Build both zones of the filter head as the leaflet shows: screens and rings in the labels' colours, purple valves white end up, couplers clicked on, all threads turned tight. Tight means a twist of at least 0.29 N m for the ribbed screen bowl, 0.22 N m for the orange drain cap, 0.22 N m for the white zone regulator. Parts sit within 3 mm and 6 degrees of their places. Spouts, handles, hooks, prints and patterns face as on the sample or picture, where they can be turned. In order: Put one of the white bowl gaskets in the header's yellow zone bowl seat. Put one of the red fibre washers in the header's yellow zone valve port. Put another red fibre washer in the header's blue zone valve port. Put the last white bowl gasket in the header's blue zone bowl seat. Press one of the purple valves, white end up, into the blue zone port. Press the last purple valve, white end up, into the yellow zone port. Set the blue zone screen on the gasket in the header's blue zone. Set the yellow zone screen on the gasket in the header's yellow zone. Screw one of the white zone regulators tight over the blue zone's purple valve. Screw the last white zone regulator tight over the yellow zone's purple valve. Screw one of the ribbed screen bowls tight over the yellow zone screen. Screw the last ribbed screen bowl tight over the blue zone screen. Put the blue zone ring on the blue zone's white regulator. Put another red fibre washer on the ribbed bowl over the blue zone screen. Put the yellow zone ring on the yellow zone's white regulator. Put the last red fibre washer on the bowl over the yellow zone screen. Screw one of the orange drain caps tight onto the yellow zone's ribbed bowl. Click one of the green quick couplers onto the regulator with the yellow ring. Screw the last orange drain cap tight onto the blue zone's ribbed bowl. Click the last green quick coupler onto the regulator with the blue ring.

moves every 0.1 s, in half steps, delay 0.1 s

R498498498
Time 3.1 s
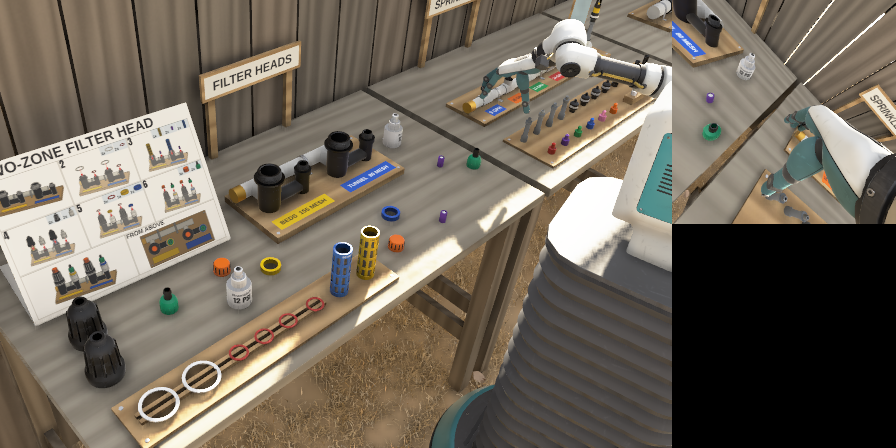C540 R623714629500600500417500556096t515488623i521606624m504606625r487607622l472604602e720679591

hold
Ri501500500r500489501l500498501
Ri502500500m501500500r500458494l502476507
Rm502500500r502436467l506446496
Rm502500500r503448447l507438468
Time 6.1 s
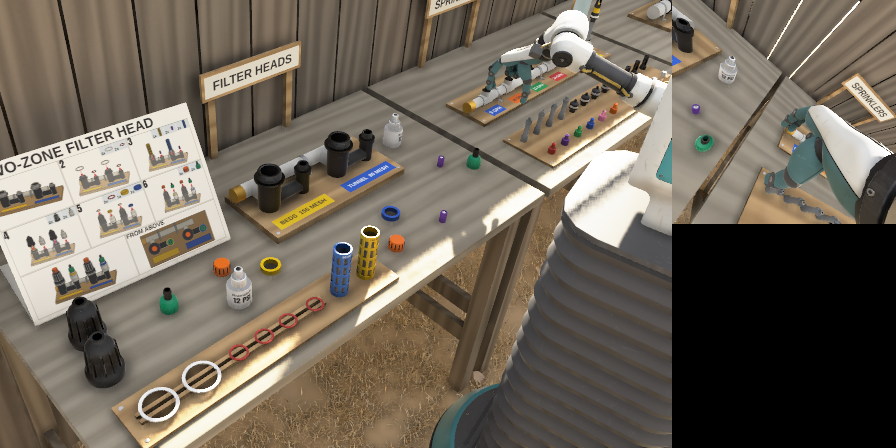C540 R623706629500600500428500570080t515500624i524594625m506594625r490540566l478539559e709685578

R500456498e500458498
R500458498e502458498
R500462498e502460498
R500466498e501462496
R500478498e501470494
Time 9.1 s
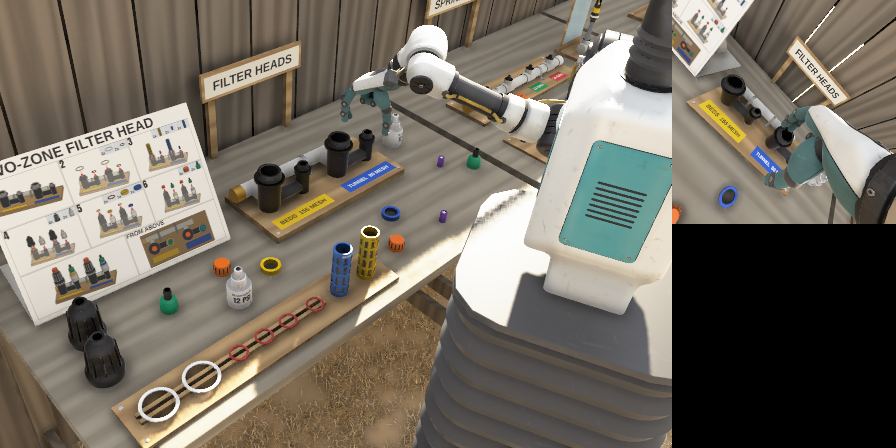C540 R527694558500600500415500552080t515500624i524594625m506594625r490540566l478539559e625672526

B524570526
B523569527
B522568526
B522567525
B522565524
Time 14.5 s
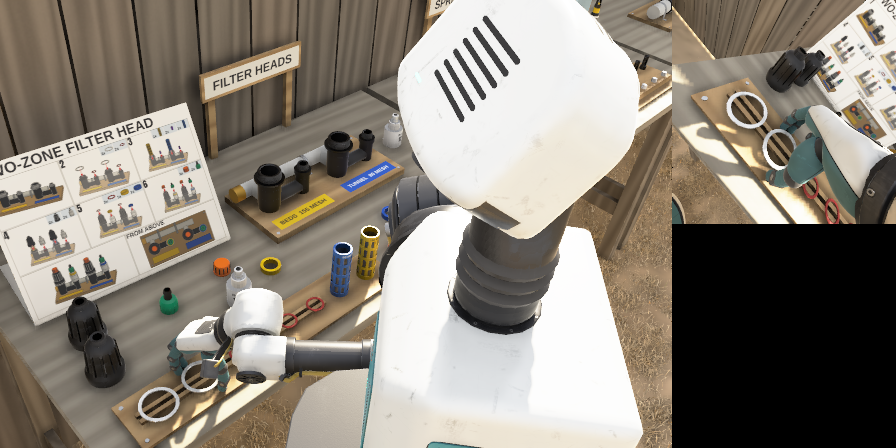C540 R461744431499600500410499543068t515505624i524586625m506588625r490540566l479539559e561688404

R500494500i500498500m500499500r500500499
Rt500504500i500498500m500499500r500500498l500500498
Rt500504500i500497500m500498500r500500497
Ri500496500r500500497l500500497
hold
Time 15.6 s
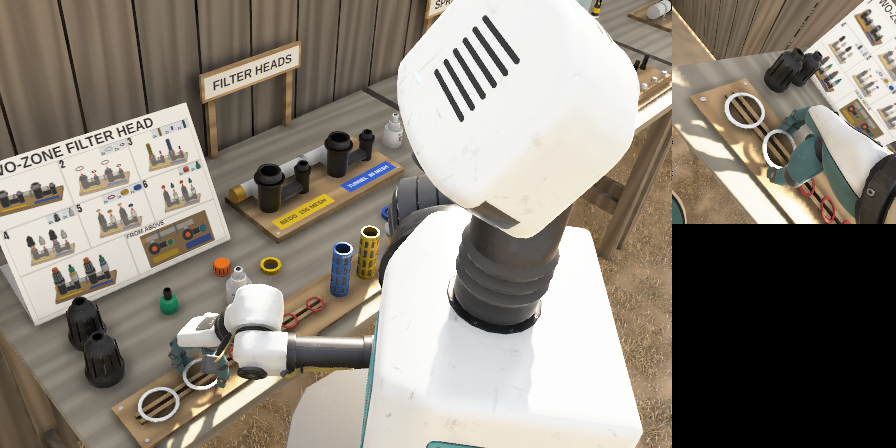C540 R461740432500600500410500544061t515508624i524584625m506585625r490541562l478539556e562687406

R501444578500520500500
R500454592500524498500
R499458597500524498500
R499460597502524500500
R499460597502524500500
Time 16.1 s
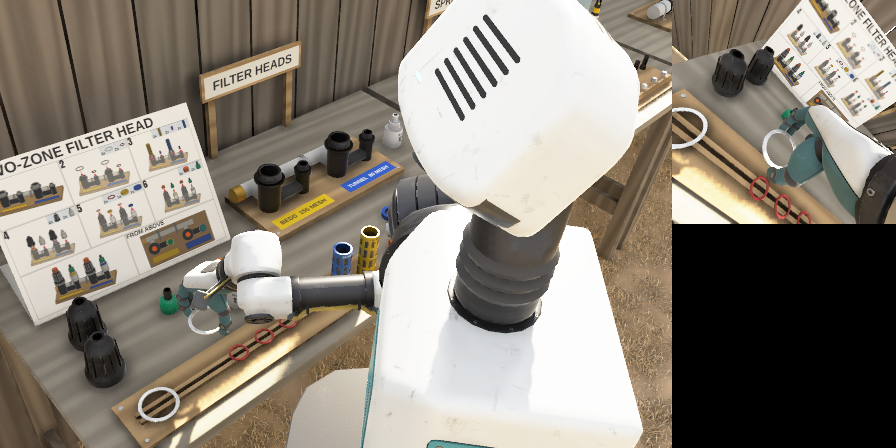C540 R462727452500600499420501560061t515508624i524584625m506585625r490541562l478539556e562674432

R499460595502524500500
R498462593500524500500
R500468580500520500500
R500472564502516500500
R500482535
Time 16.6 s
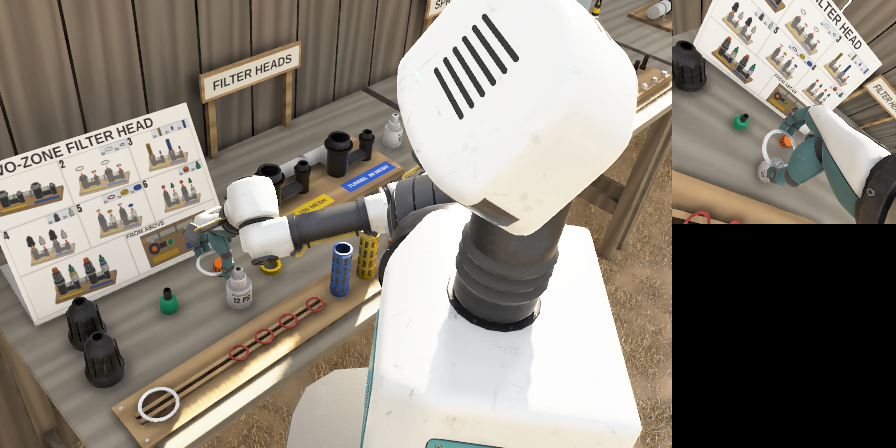C540 R462718477500600499435501576061t515508624i524584625m506585625r490541562l478539556e557653452

R500492510
hold
hold
hold
R500498498500502500500
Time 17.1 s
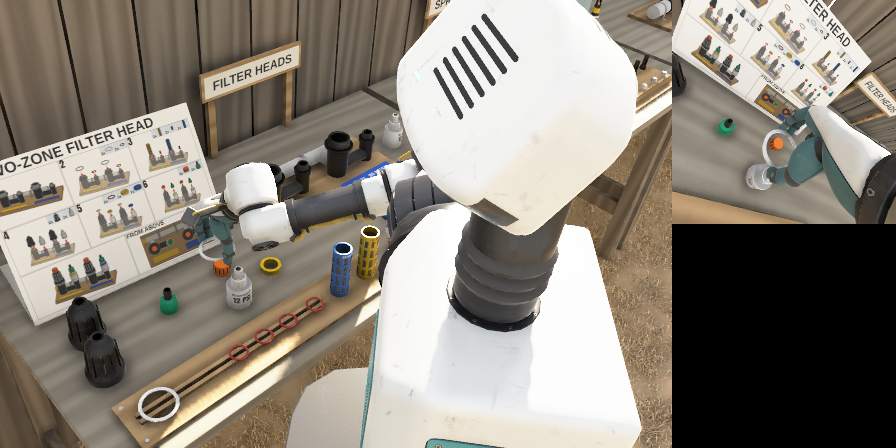C540 R462716482501600500438500578061t515508624i524584625m506585625r490541562l478539556e556649455

B498499500
R500498498500500500500 B493495501
R500496498 B487488501
Rt499504500 B481482501
B476478501
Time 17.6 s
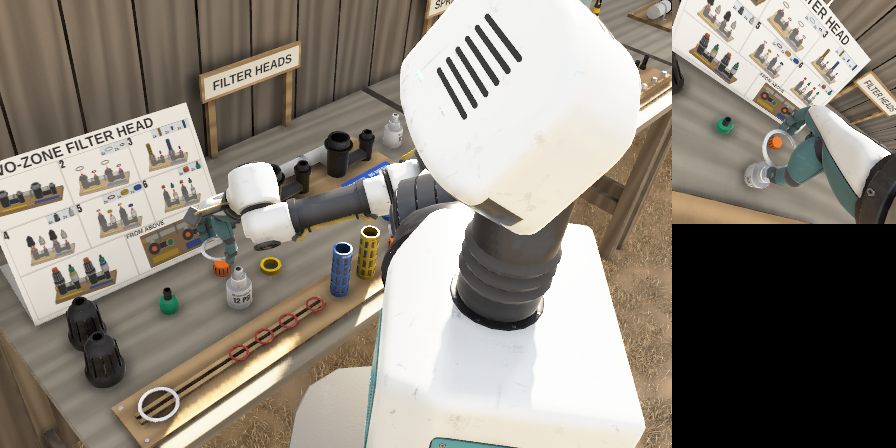C540 R464716484501600500438501578061t515508624i524584625m506585625r490541562l478539556e559649457

B474477502
B475477502
B478480501
B484485501
B491492500
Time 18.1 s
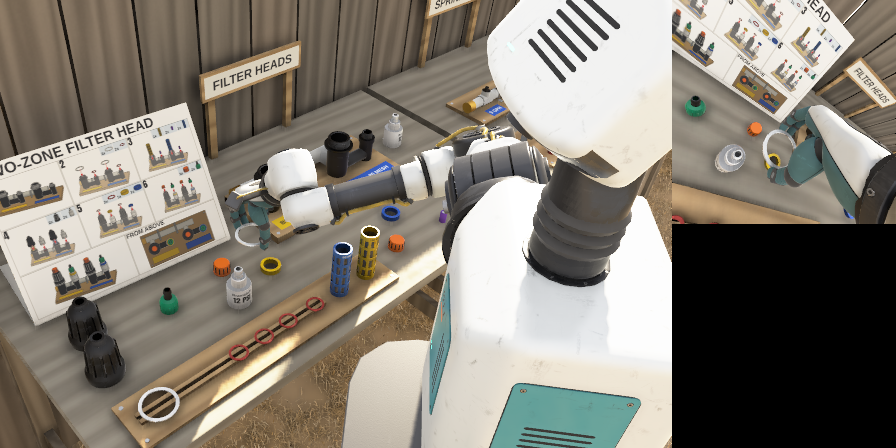C540 R478716494500600500437500578061t514508624i524584625m506585625r490541562l478539556e572649467

hold
hold
Rt501504500i499497500
hold
R505500503
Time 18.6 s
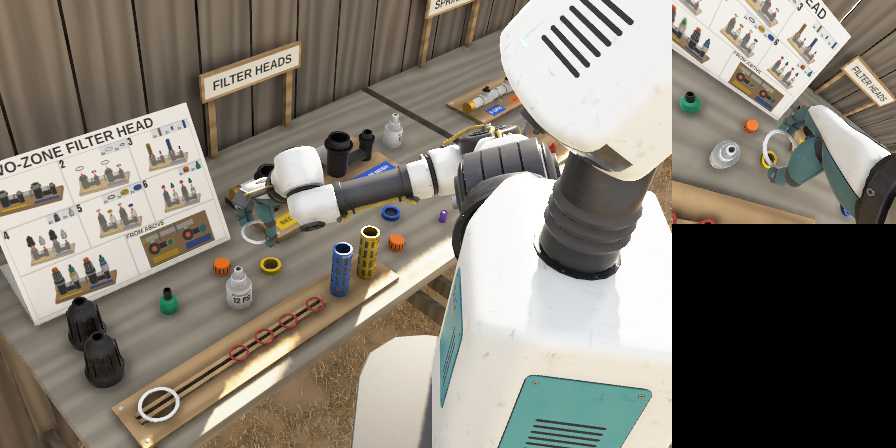C540 R480716495501600500437500578061t514508624i524584625m506585625r490541562l478539556e575650468

hold
hold
hold
hold
hold
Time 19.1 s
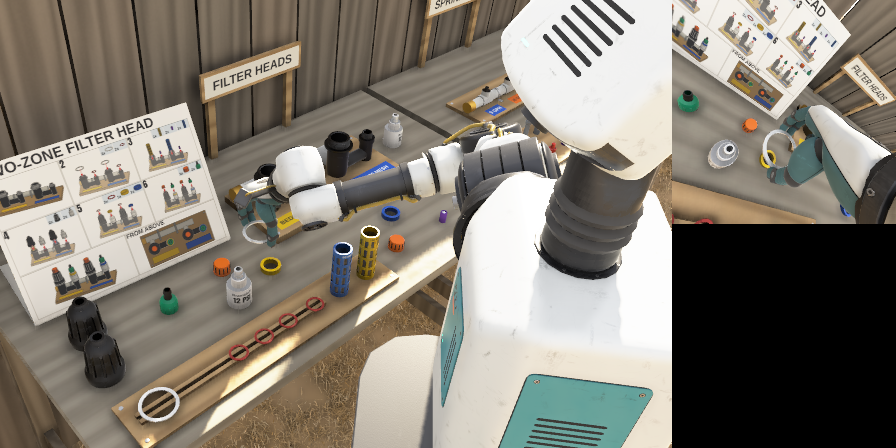C540 R480716496500600500437500578061t515508624i523584625m506585625r490541562l478539556e575649469

R499492533
R500488572
R498486599
R498484607
R498482609
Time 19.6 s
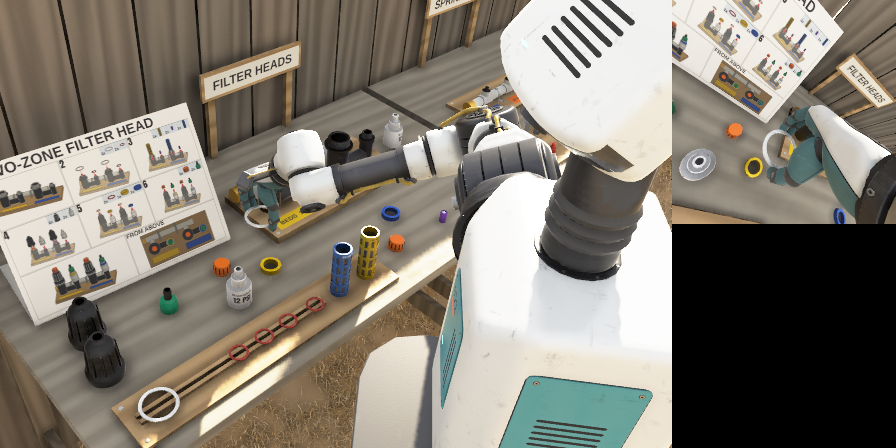C540 R480715509501600500437501578061t515508624i523584625m506585625r490541562l478539556e572643472

R498482609
R499486605502500502500
R500490598
R500504580
R498522556
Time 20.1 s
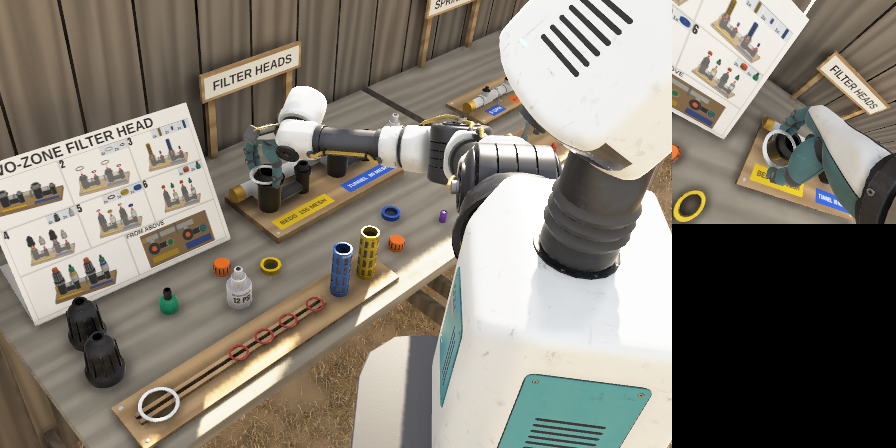C540 R480711539500600500437500578061t515508624i523584625m506585625r490541562l478539556e559650470

R498522527
R499508506
hold
hold
hold
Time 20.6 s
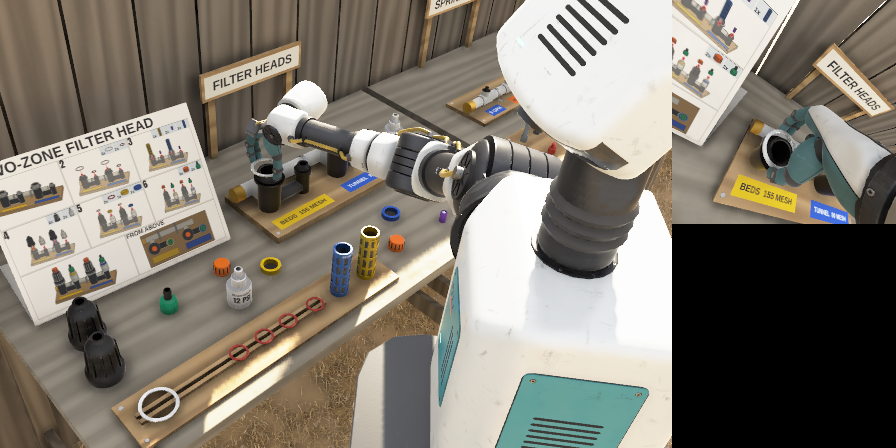C540 R479715547500600500437500578061t515508624i523584625m506585625r490541562l478539556e547654467

hold
hold
R505496495
hold
hold
hold
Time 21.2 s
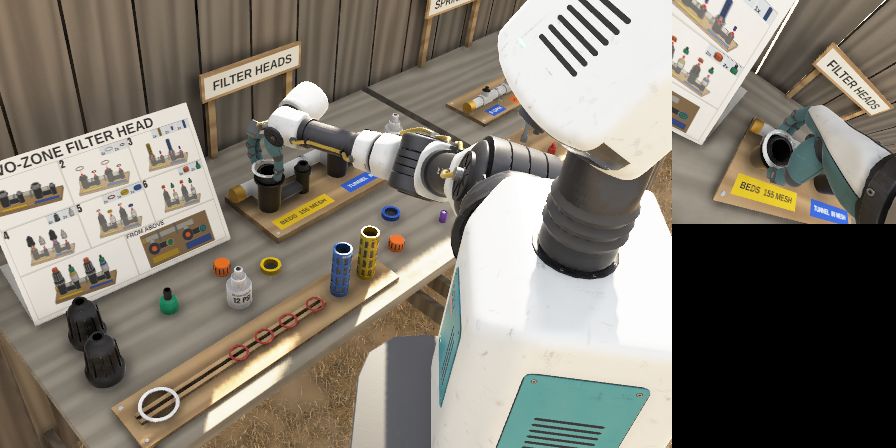C540 R480715547500600500437500578061t515508624i523584625m506585625r490541562l478539556e548654467

R503498497
R506502501
R506502501
R504502501
R502502500
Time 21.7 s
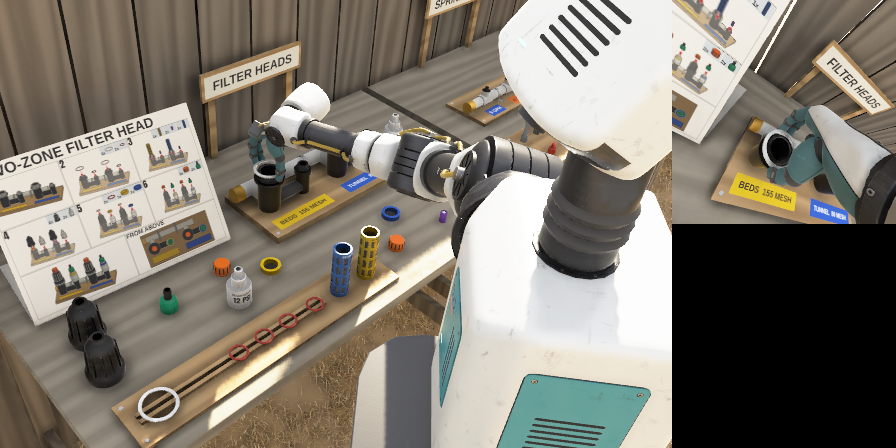C540 R481716548500600500437500578061t515508624i523584625m506585625r490541562l478539556e547654467

R502500498
R502500500
R502502500
R502510498
R501518496
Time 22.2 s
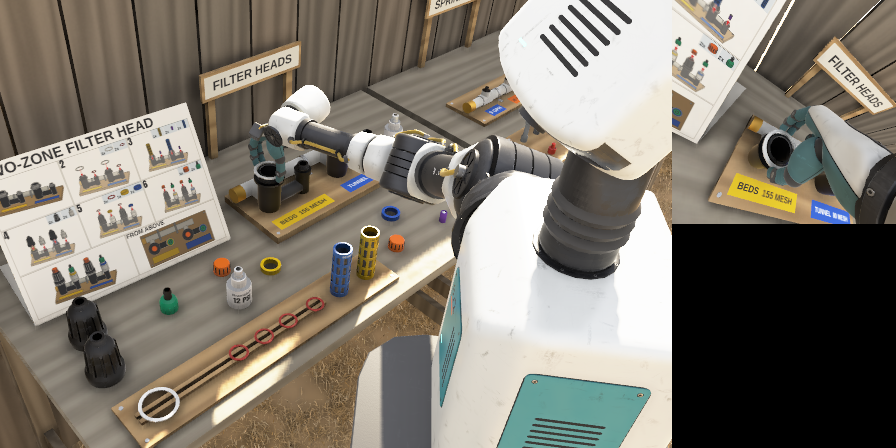C540 R481718549500600500437500578061t515508624i523584625m506585625r490541562l478539556e545655466

R501514494
hold
R503494495
hold
Rt500503500i500498500m500499500
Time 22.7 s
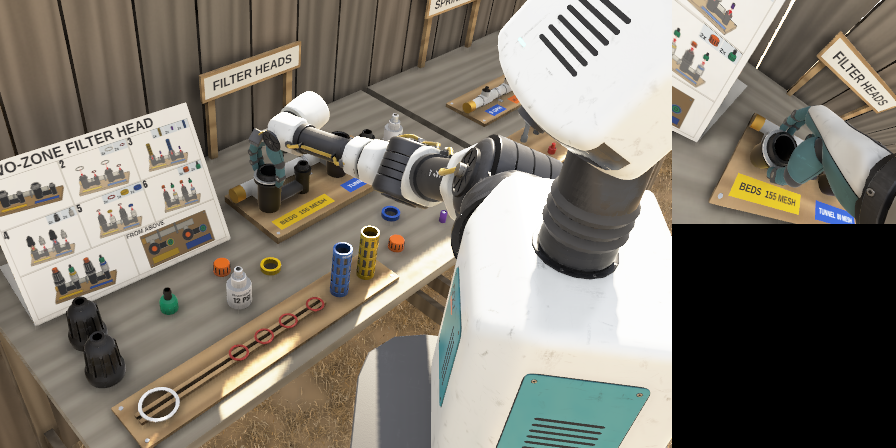C540 R481721549500600500437500578061t515508624i523584625m506585625r490541562l478539556e542656465

Rt500501500i500499500
R501492496t500499500i500501500m500501500
Rt500497500i500503500m500503500
Rt500495500i500505500m500506500
Rt500494500i500506500r500500502l500500502
Rt500496500
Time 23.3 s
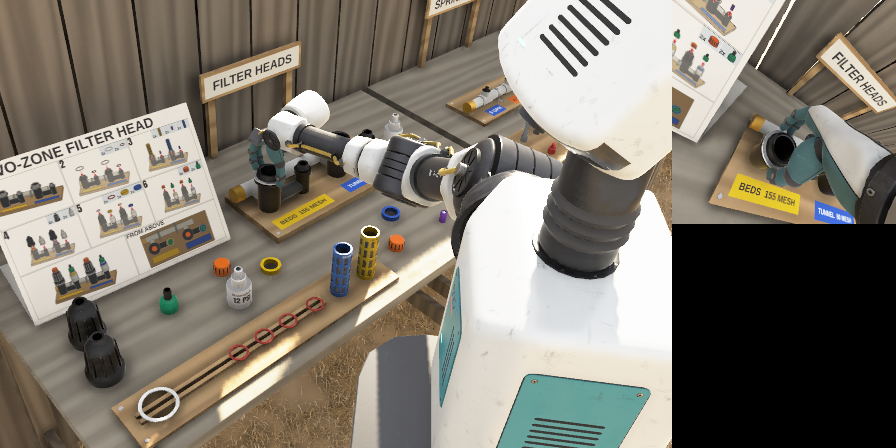C540 R480721549500600500437500578067t515505624i523587625m506588625r490541562l478539556e542656465

Rt500499500r500499503
Rr500500502l501500502
Rr500500502
hold
R503494495
hold
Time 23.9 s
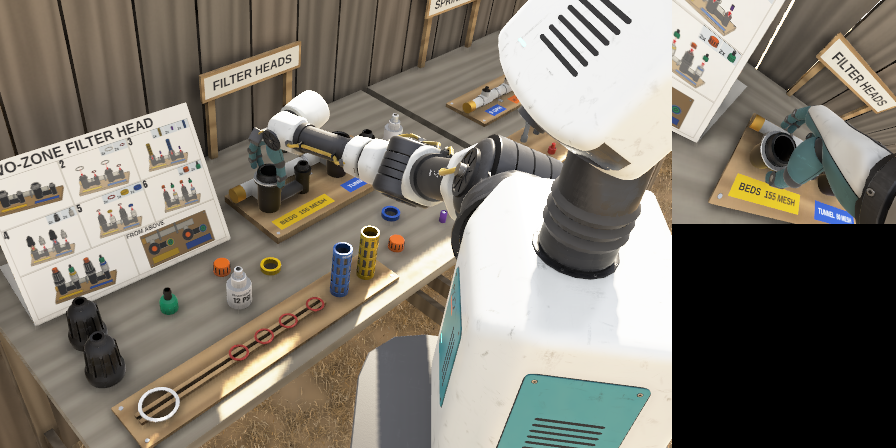C540 R480721549500600500437500578074t515502624i523591625m506591625r490541566l479539559e542656465

hold
hold
R499464486t500501500i500499500m500499500
R492438473
R481442445
R469466417
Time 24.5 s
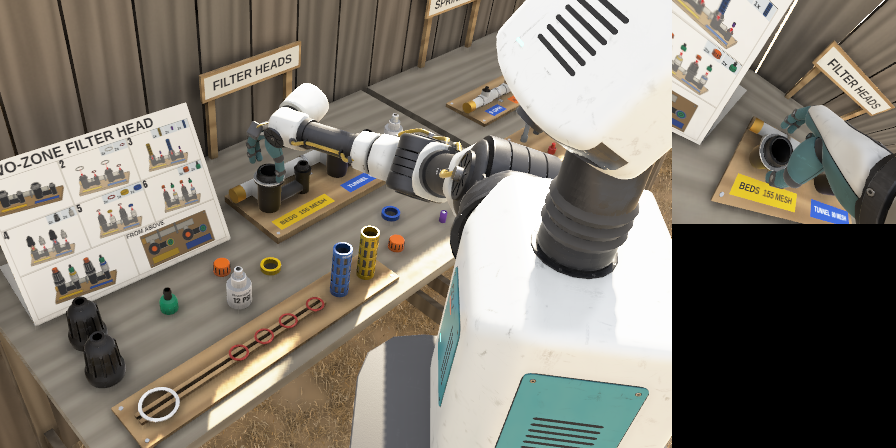C540 R480714547500600501437500578073t515503624i523591625m506590625r490541566l479539559e549654467

R463484402
R467492399
R474498395
R484498395
R497496396
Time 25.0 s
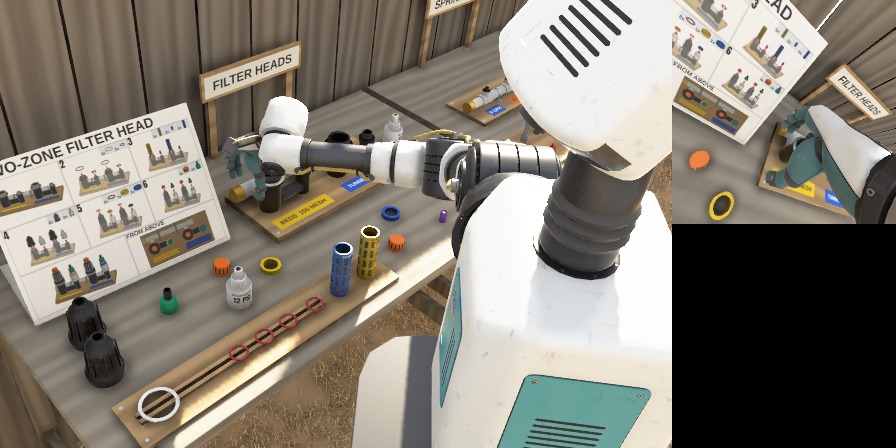C540 R471710522500600501437499578072t515503624i523591625m506590625r490541566l479539559e561655467

R503496395
R505498394
R504498392
R505498394
R505498394
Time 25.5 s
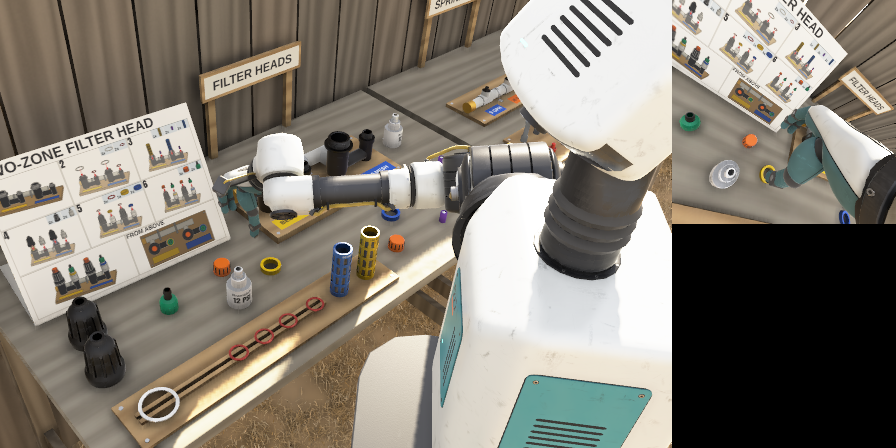C540 R472710494500600501438499578072t515503624i523591625m506590625r490541566l479539559e568659463

R505498394
R505500394
R509506395500498498500
R512516401
R523542421
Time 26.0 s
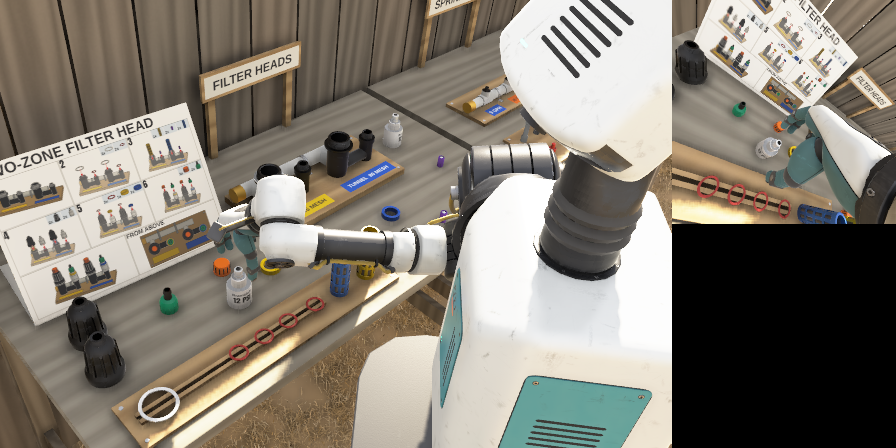C540 R474711466500600501437499578072t515503624i523591625m506590625r490541566l479539559e569680442

R533568445
R541584472
R541588493
R537578500
R529562500
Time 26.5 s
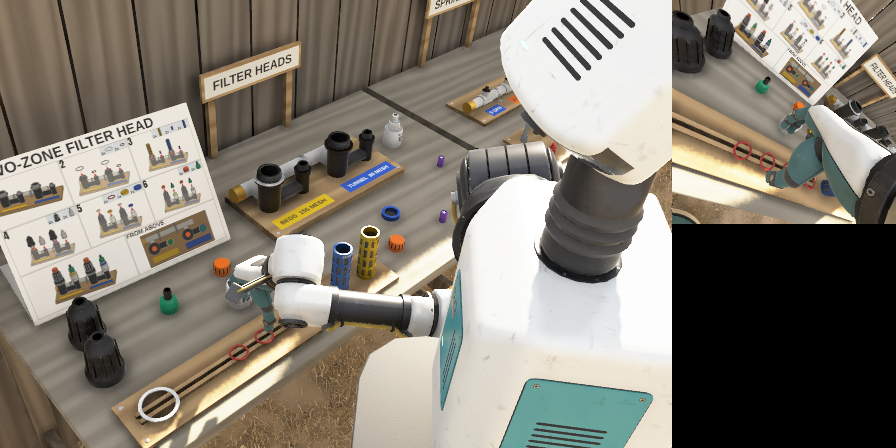C540 R483729454501600501437500578072t515503624i523591625m506590625r490541566l479539559e578688422

R514532499
R503510497
hold
hold
hold
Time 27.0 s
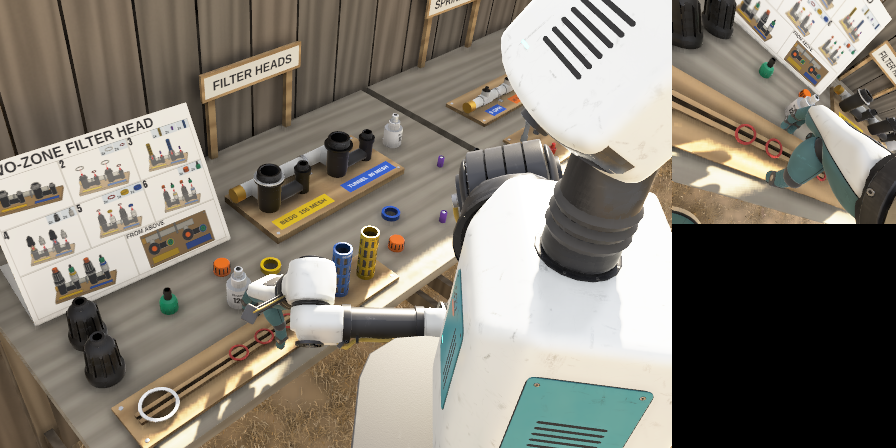C540 R487737454500600500437500578072t515503624i523591625m506590625r490541566l479539559e582687420

hold
R498498500
R495500503
hold
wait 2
R496514499t500513500i500488500m500488500
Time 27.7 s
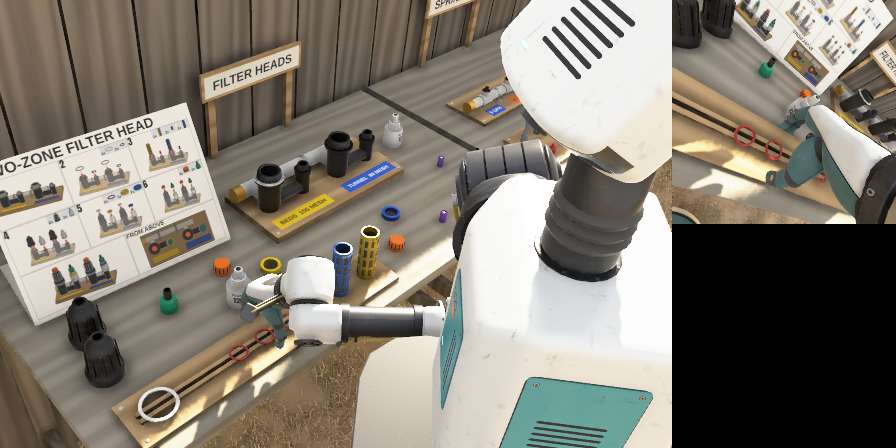C540 R486738455500600500437500578072t515503624i523591625m506590625r490541566l479539559e581687421

R494528499
R496530499t500512500i500488500m500488500
R498520498t501503500i500499500m500499500
R500510498t501502500i500499500m500499500r500500498l500500498
Rt500499500i500499500m500499500r500499500l500499500
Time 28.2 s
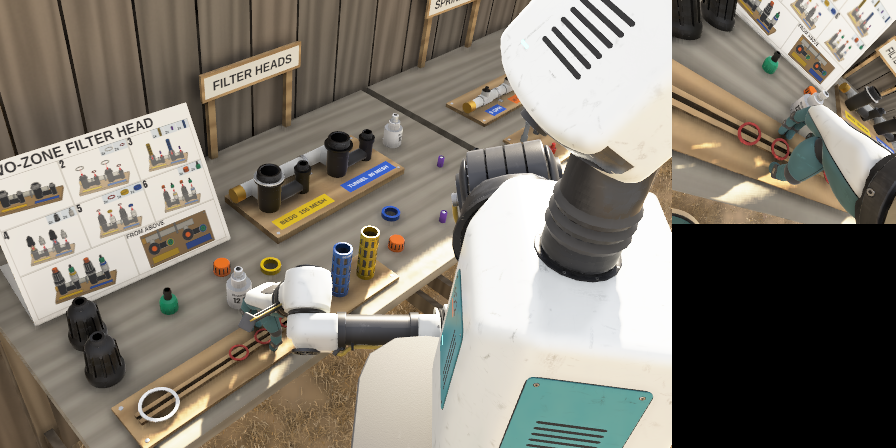C540 R486744455500600500437500578047t515516624i523578625m506577625r490541566l479539559e580688419

Rt500502500i500497500m500497500r500500499l500500499
Rr500500498l500500499
R500500498m500497500l500501498
R500496498t500503500i500498500
R500494498i500498500m500498500r500501499
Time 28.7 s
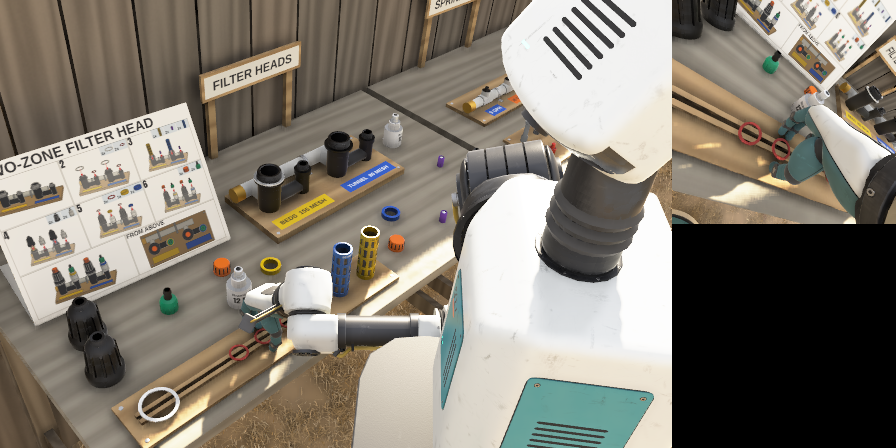C540 R486744455500600500437500578044t515516624i523576625m506575625r490540563l478539557e580688419

R500494500i500498500l501500499
Rt500502500i500498500m500498500
R500496498t500504500i500496500m500496500r500499504l500499503
Rt500504500i500495500m500495500
Rt500504500i500495500
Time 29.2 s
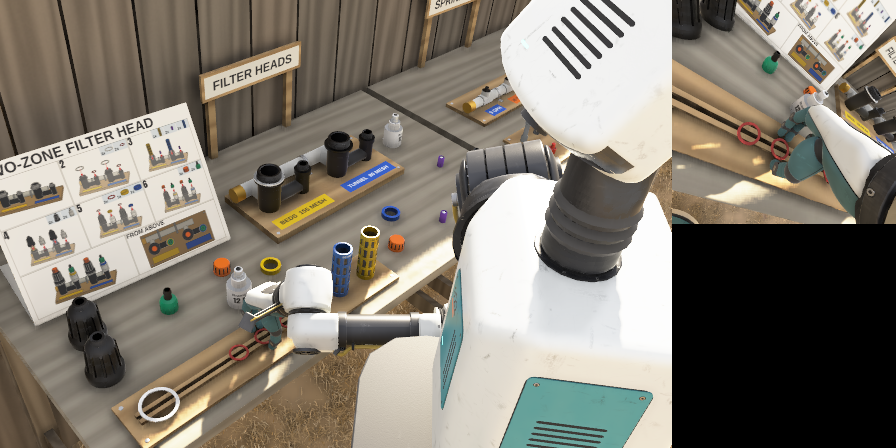C540 R486743455500600500437500578038t515520624i523573625m506572625r490541563l479539557e580688419

Rt500501500i500499500m500499500
R500476508t500502500r500500498l501501499
R501448522500502500500t500503500i500499500m500498500l501501498
R505440550500504500500r500500497
R510452580500506500500m500497499r500501498l500500498
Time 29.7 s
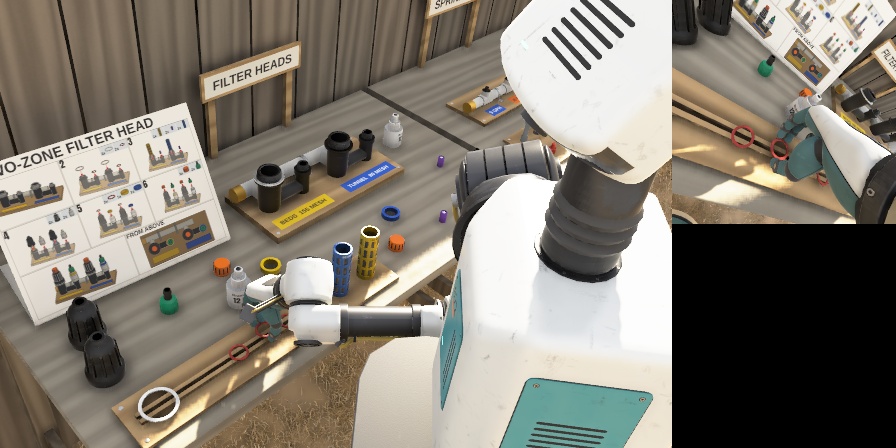C540 R486738457500600501437500578032t515523624i523570625m506570626r490540565l479539559e581686424

R512466600500506500500t500504499i500498500m500497499
R511474604500506500500m500497499
R513476604500506500500
R513474604500506500500
R511476594500504500500
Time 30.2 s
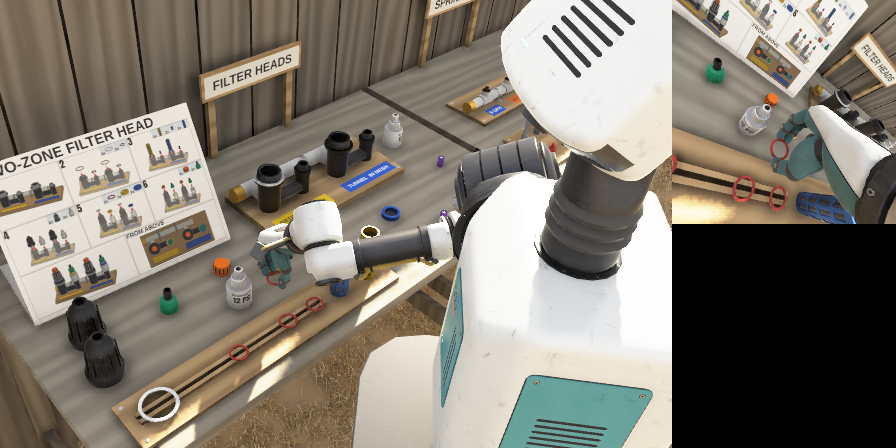C540 R490729483500600500442500581030t515523624i523568626m506569625r490541563l479539557e583664455

R508480578500504500500
R505486548
R502492518
R500496502502500500500
hold
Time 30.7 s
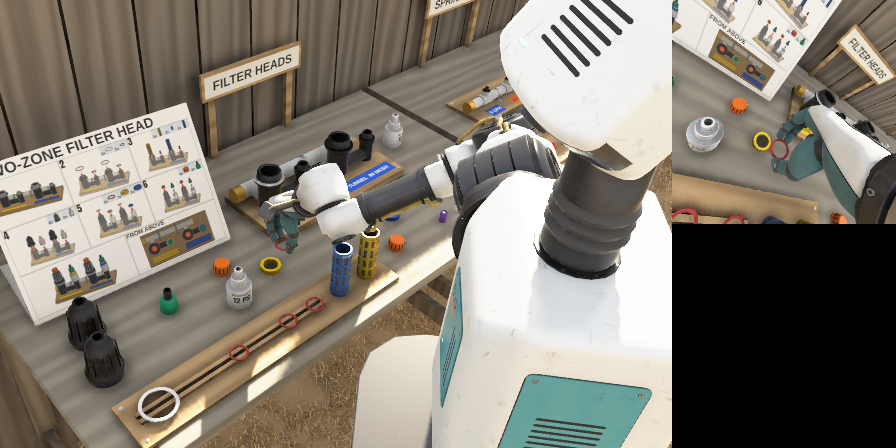C540 R492726500500600499444501583030t515523624i523568626m506569625r490541563l479539557e580645469

hold
B500496500
B500487501
B501476501
B501468501
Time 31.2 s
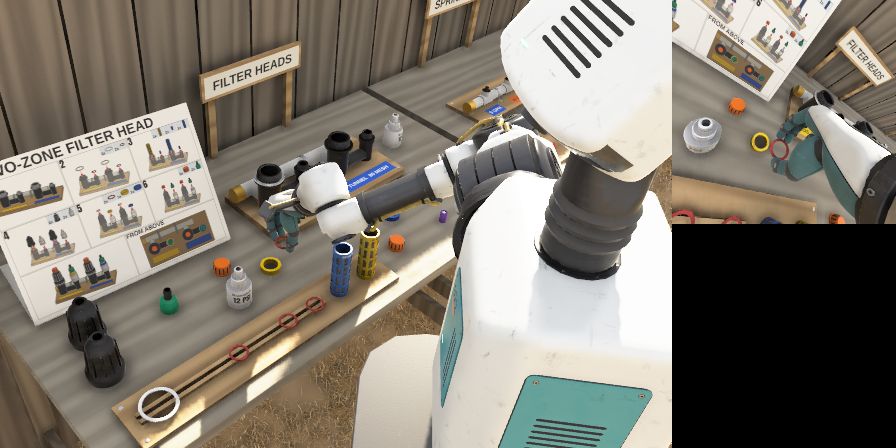C540 R492725501500600500444500583030t515523624i523568626m506569625r490541563l479539557e580646471

B501465501
B501468502
B501474501
B501486501
hold
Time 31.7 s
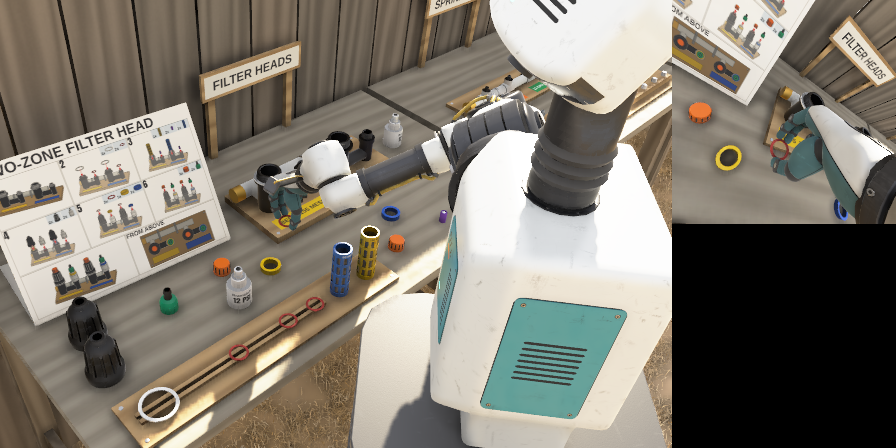C540 R492727520500600499444501583030t515523624i523568626m506569625r490541563l479539557e581646488

hold
hold
hold
hold
hold
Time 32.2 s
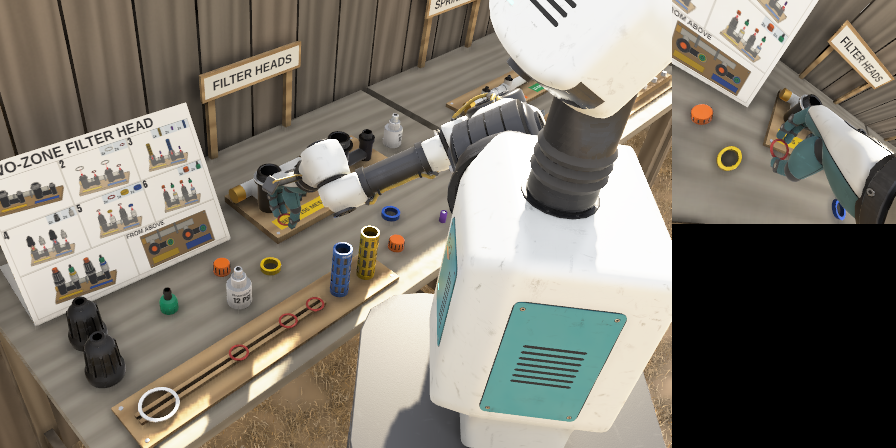C540 R492725518500600500443500582030t515523624i523568626m506569625r490541563l479539557e581646488

hold
hold
hold
R477476509
R456458524
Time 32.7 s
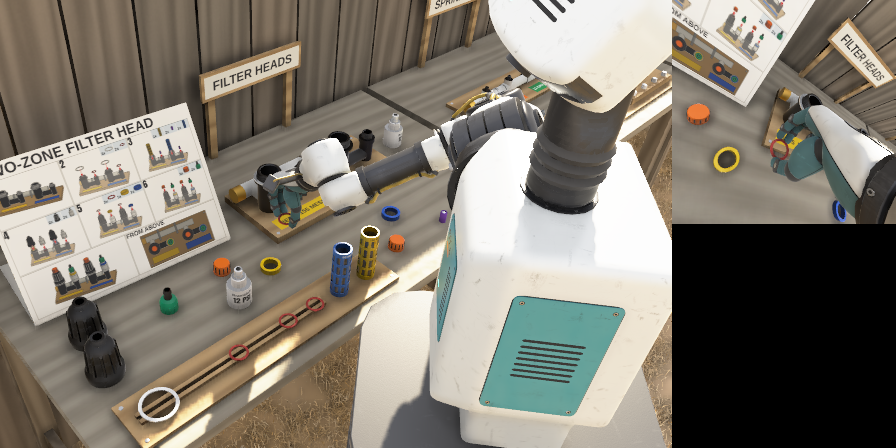C540 R492726519500600500443500582030t515523624i523568626m506569625r490541563l479539557e581646489

R440444534
R435438537
R433434540
R438436543
R466452557
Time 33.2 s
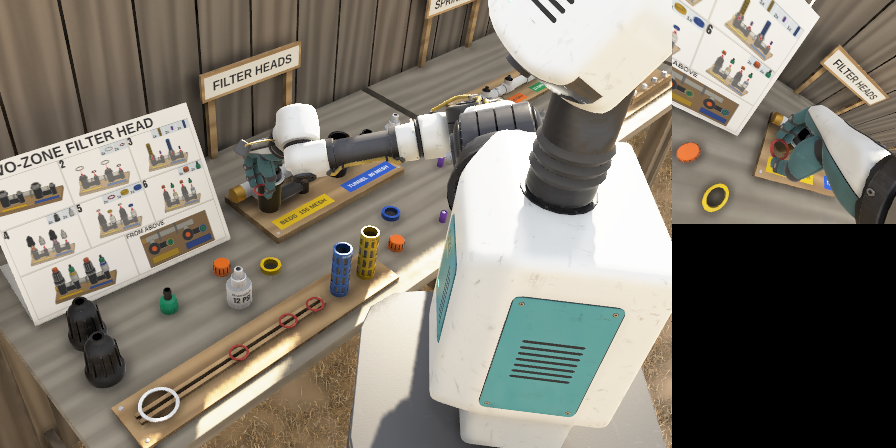C540 R477712528500600500443500582030t515523624i523568626m506569625r490541563l479539557e570650489

R500472572
R534496578
R559516571
R570524566
R572524564
